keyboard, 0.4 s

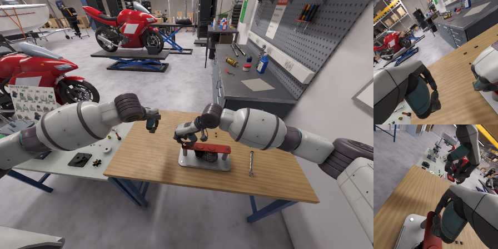R -10 556 417, 1 100 0, -93 1 38, 0, tips 24 43 133, 27 72 136, 9 55 84. L -172 487 472, 0 100 1, -7 1 -100, 0, tips 24 -43 133, 27 -70 137, 9 -55 79. Base. Camera 670, 0 70 72, 100 0 0

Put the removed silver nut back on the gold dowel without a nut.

R> f4
